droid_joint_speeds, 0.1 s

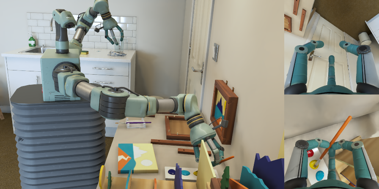R joints 92 68 -99 83 75 -97 -155, 543 -662 93, 26 -66 -70, -91 -42 6, 4, tips 0 -15 133, 6 5 132, -6 5 132. L joints 153 55 -95 121 -109 134 155, 333 279 392, 40 8 -91, -70 67 -24, 47, tips 0 32 147, 27 -16 146, -27 -16 146. Torso joints 264. Base. Camera 96 -1354 593, 23 92 -31, 97 -23 4

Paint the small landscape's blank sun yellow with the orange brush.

[-0.02, -0.07, 0.02, -0.19, -0.02, 0.11, -0.14, 1.00, 0.000, 0.000, 0.000, 0.000, 0.000, 0.000, 0.000, 0.000, 0.000, 0.00, 0.00, 0.00, 0.00, 0.00, 0.00, 0.00, 0.67, 0.000, 0.000, 0.000, 0.000, 0.000, 0.000, 0.000, 0.000, 0.000, 0.000, 0.000, 0.000, 0.00]
